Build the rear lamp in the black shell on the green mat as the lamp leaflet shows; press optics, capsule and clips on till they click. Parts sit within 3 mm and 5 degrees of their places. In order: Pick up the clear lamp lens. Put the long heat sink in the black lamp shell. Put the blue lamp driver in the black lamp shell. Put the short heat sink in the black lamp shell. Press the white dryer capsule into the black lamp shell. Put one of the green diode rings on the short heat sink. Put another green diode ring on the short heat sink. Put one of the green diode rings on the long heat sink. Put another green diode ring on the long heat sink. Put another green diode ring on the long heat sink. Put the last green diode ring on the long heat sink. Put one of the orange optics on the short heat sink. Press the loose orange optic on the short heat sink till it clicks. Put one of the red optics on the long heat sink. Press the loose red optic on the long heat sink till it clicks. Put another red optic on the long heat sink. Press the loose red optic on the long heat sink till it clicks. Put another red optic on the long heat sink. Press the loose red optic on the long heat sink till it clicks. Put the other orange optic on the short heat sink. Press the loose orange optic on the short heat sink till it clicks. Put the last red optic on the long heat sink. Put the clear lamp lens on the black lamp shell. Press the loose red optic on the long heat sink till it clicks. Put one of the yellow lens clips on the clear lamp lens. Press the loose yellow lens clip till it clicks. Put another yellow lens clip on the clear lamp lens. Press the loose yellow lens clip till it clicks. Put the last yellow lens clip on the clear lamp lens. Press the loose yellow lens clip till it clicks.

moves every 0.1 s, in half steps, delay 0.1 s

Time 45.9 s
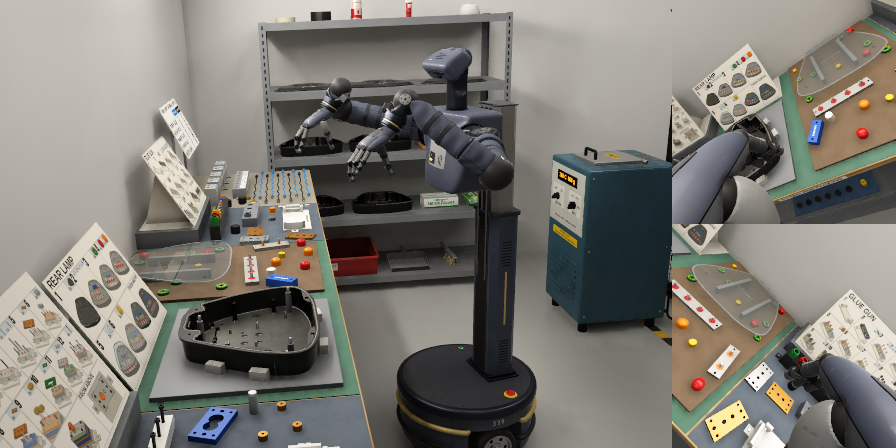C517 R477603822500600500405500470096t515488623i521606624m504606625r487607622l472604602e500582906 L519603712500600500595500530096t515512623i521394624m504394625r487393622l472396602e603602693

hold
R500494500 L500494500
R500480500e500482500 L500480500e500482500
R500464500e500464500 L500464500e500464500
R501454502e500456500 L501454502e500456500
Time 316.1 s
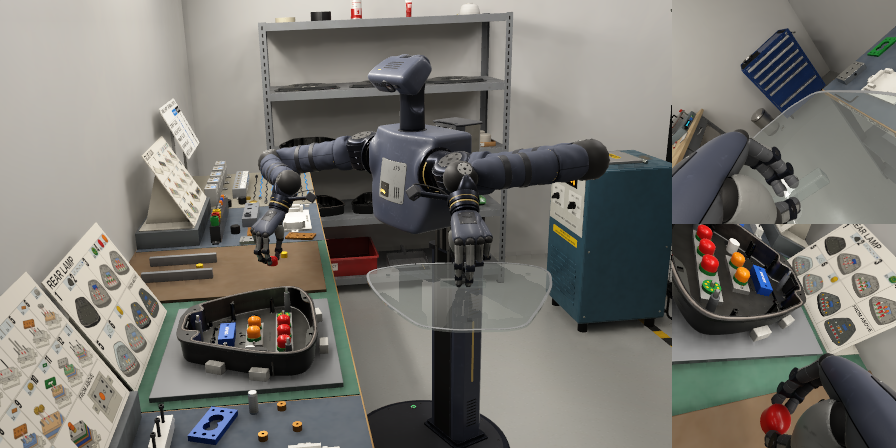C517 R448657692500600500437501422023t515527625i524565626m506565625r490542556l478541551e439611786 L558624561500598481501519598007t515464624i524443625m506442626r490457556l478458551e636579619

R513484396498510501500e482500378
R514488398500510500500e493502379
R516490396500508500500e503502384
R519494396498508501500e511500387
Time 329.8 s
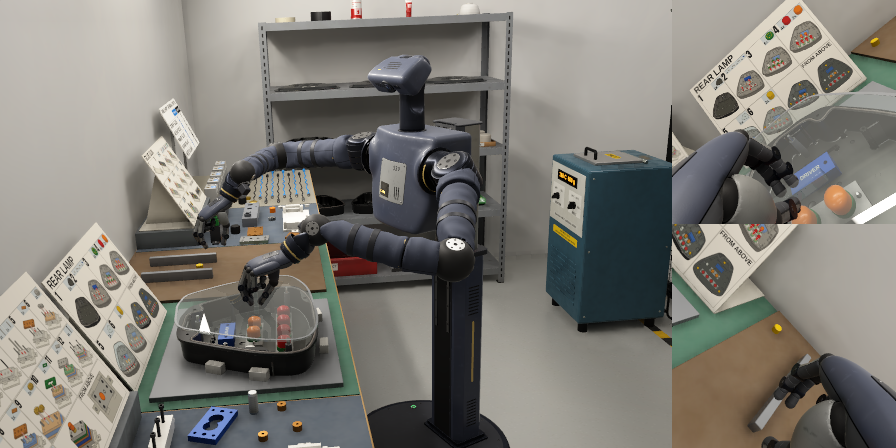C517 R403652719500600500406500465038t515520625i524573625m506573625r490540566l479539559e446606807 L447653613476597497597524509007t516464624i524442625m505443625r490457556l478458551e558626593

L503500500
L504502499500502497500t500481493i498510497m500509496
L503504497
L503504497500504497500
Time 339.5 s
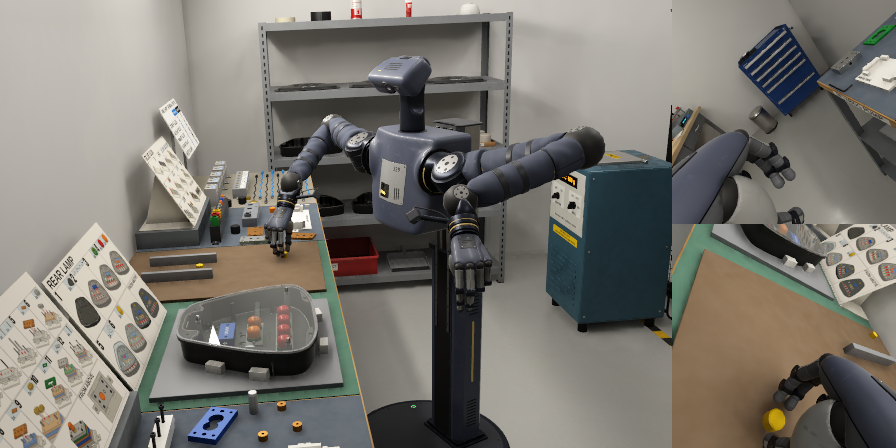C517 R450675761500600500459500409031t515524625i523570626m506570626r490540566l479539560e492591846 L558637561500598481501519598027t515474624i523432626m506433626r490460566l479461560e633572619

hold
hold
Rt500507500i500494500m500494500
hold
Rt500506500i500494500m500494500
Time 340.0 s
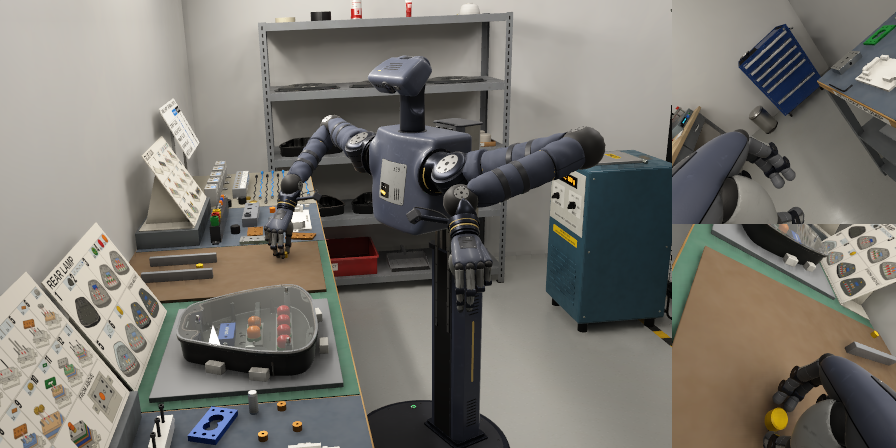C517 R450676761500600500459500409022t515529625i524565626m506565626r490540566l479539560e492591846 L558637561500598481501519598027t515474624i523432626m506433626r490460566l479461560e633572619

Rt500506500i500494500m500494500
Rt500505500i500494500m500494500
Rt500503499i500498499m500498499
Rt500509497i499496498m500497498r500500499l500500499
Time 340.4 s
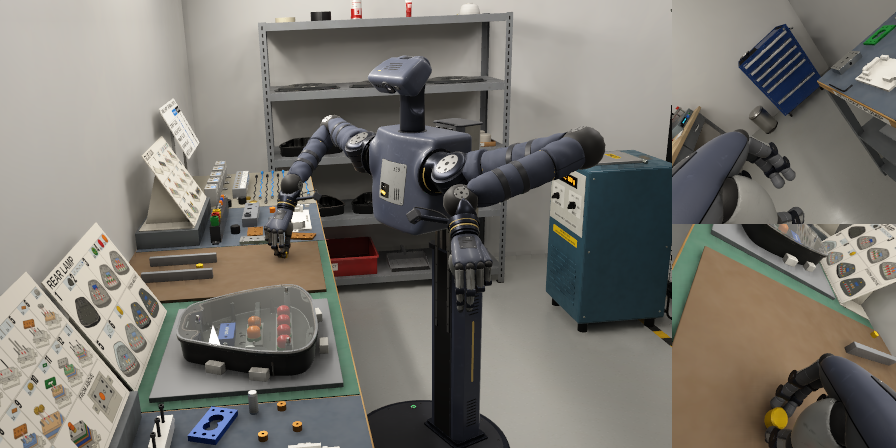C517 R450675761500600500459500409016t515530625i524562626m506562626r490540566l479539559e492591846 L558637561500598481501519598027t515474624i523432626m506433626r490460566l479461560e633572619

Rt501515495i499494498m500495497r500500497l500500497
Rt502518494i499492497m500493496
Rm500492496r500500497l501500497
R500488500i498490497r500500497
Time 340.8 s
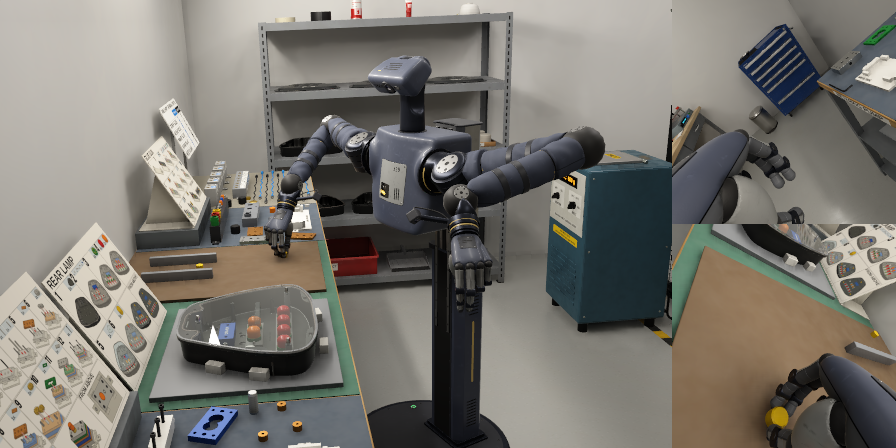C517 R450675761500600500459500409014t515533624i524562625m507561625r490540562l479539556e492591846 L558637561500598481501519598027t515474624i523432626m506433626r490460566l479461560e633572619

R500466500l501501498
R495452485m499492497r500500497l500500498
R487454458
R477466430r500501497l500500498
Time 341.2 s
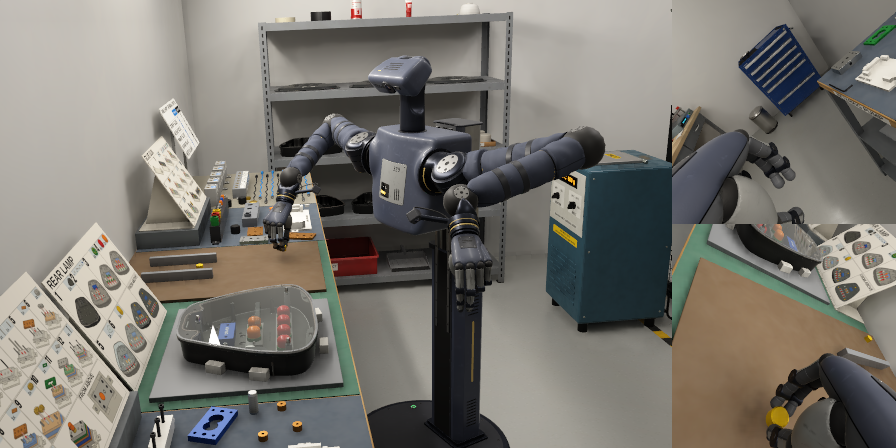C517 R448666755500600500459500409014t515533624i524562626m506561625r490540559l479540554e492591845 L558637561500598481501519598027t515474624i523432626m506433626r490460566l479461560e633572619

R467482410
R463492400
R466496394r500501498l500501499e388542435
R474494393e396532426
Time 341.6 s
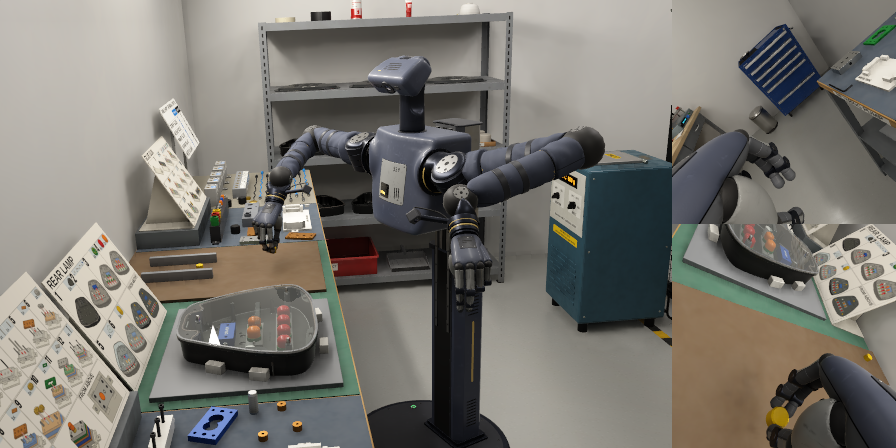C517 R442665736500600500459500409014t515533624i524562626m506561625r490541557l479540552e470601835 L558637561500598481501519598027t515474624i523432626m506433626r490460566l479461560e633572619

R481490392
R489486393r499501499l500501499 L500502500
R498482393
R506476394
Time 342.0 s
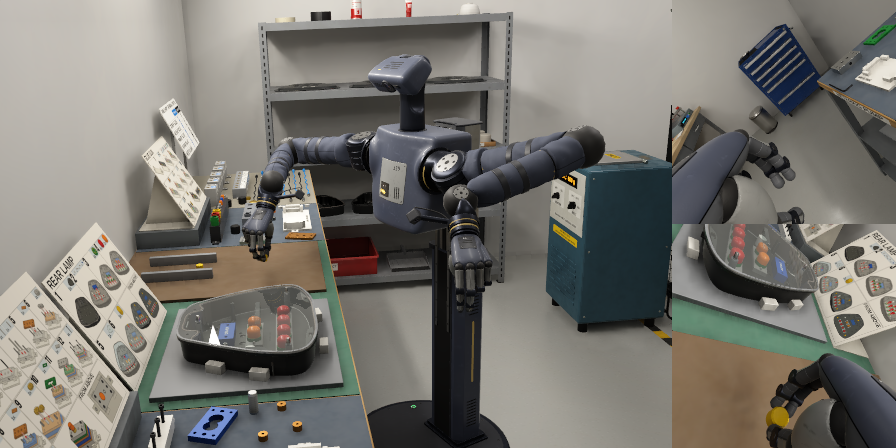C517 R439662713500600500459500409014t515533624i524562626m506561625r490542556l478542551e451606815 L558637561500598481501519598027t515474624i523432626m506433626r490460566l479461560e633572619

R515472395
R522470397e448502394
R526468398
R528468399
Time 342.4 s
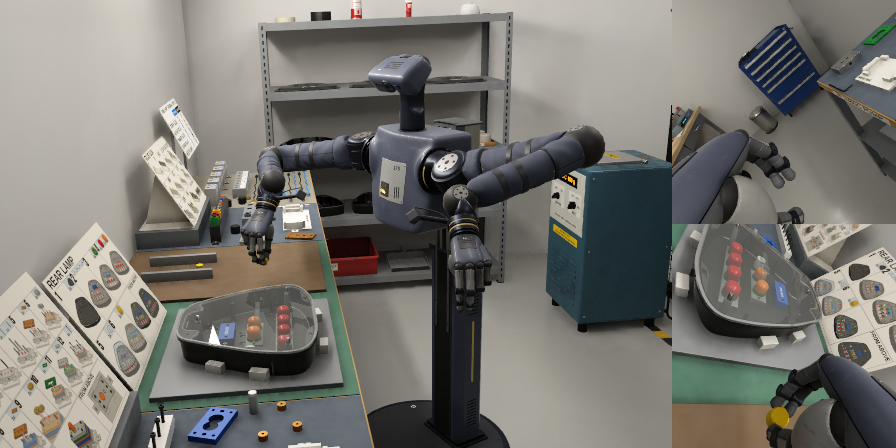C517 R443655690500600500458500409014t515533624i524562626m506561625r490542556l478542551e440608793 L558637561500598481501519598027t515474624i523432626m506433626r490460566l479461560e633572619

R528472399
R531476399
R537480399e489492390
R541488406e497490396
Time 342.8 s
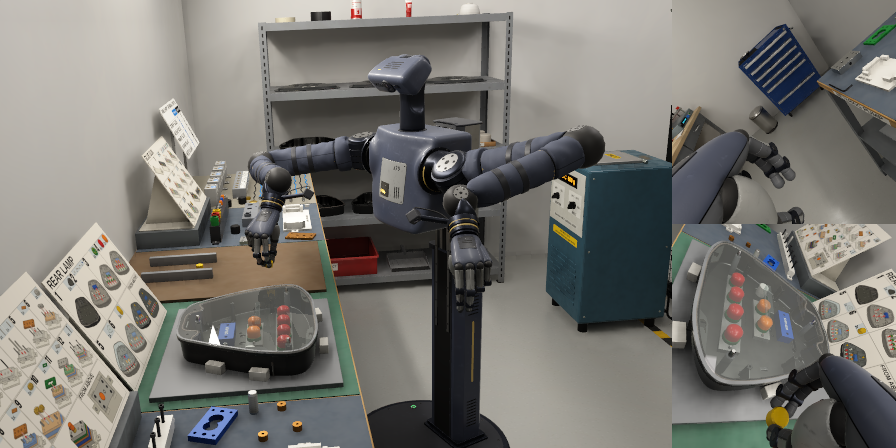C517 R450650668500600500458500409014t515533624i524562626m506561625r490542556l478542551e436607768 L558637561500598481501519598027t515474624i523432626m506433626r490460566l479461560e633572619

R539496416m500493498r500501500
R533504434
R525512452
R515512471
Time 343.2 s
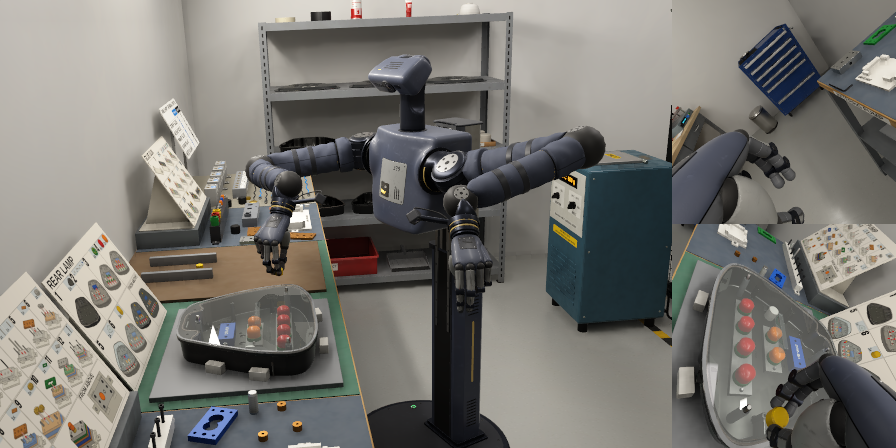C517 R458651653500600500458500409014t515533624i524562626m506561626r490543556l478542551e438607751 L558637561500598481501519598027t515474624i523432626m506433626r490460566l479461560e633572619

R506506489
hold
hold
R511512498
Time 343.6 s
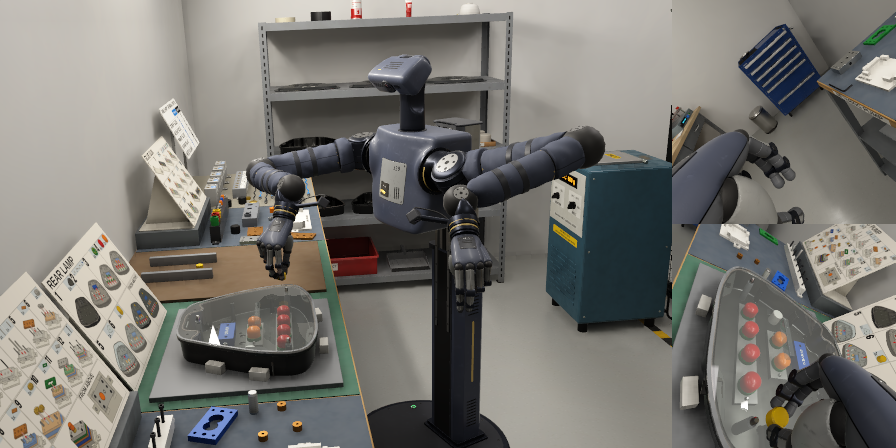C517 R459652652500600500458500409014t515533624i524562626m506561626r490543556l478542551e438608749 L558637561500598481501519598027t515474624i523432626m506433626r490460566l479461560e633572619

R519526494
R516526494
R506516498
R501512502
